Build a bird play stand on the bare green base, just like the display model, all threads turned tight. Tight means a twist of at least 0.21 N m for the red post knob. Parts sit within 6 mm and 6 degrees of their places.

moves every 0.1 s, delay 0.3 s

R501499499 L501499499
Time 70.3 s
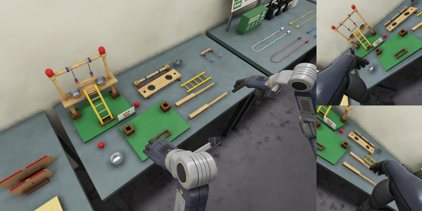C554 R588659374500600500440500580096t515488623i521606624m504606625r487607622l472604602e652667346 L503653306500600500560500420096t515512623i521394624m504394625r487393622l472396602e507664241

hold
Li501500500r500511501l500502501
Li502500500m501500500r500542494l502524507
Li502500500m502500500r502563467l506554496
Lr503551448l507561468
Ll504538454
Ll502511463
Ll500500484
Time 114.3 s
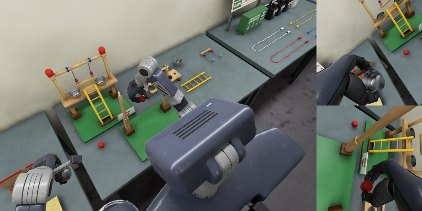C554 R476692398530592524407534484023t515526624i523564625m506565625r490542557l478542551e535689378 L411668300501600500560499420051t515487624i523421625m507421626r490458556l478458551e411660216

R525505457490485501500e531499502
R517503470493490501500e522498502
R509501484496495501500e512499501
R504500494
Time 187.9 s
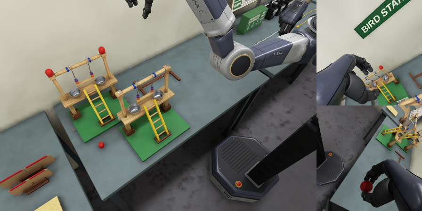C554 R655640464520597514423524442023t514526624i524564625m506564625r490543556l478542551e727616503 L482572391487598514563519425044t515483625i524424626m507424625r490460566l478461560e547588352

hold
L503498499
B499503500
Rt502512497m500493497 B498508500
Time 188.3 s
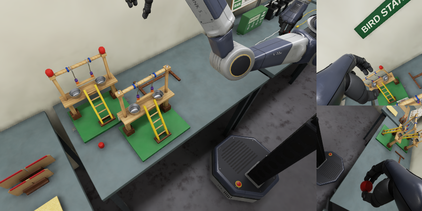C554 R655640464520597514423524442023t514526624i524564625m506565625r490543556l478542551e727616503 L482572391487598514563519425044t515483625i524424626m507424625r490460566l478461560e547588352

B498514500
B497520500
B495526500
B494531499
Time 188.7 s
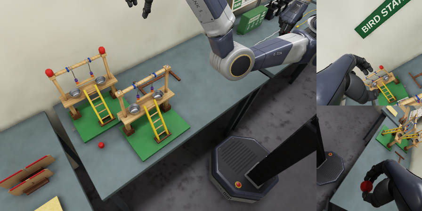C554 R654640463519597514423524441023t513526624i524564625m507565625r490543556l478542551e726616502 L482571390487598514563519425044t515483625i524424626m507424625r490460566l478461560e546588351

R499499497 B493535499
Rt503512497 B492540500
B492544500
B491548499
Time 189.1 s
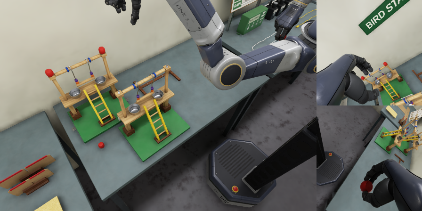C554 R644640452520597514422524442023t513526624i524564625m507565625r490543556l478542551e716616491 L471571380487598514563519425044t515483625i524424626m507424625r490460566l478461560e536588340

B490552499
B490555500
B490557500
B489559499
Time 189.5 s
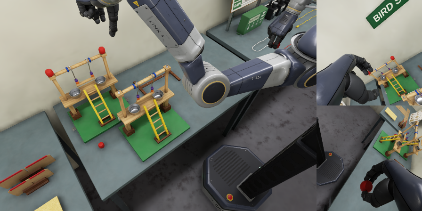C554 R632640439520597514422524442023t515526624i524564625m507565625r490543556l478542551e706616480 L459571367487598514563519425044t515483625i524424626m507424625r490460566l478461560e526588329

B488561499
B488562500
B488563500
B488562499
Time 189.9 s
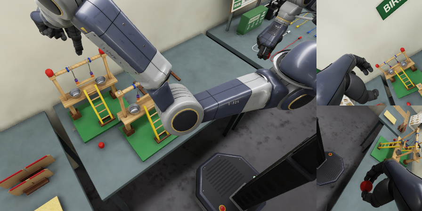C554 R614640419520597514422524442023t515526624i524564625m507565625r490543556l478542551e689616461 L441572348487598514563519424044t515483625i524424626m507424625r490460566l478461560e508588310

B488561499
B489560499
B489559499
B489557499
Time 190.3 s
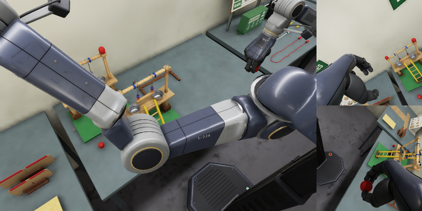C554 R595640399520597514422524442023t515526624i524564625m507565625r490543556l478542551e670616440 L422572327487598515562519424044t515483625i524424626m507424625r490460566l478461560e489588290

B490554500
B491550500
B491546500
B492543499
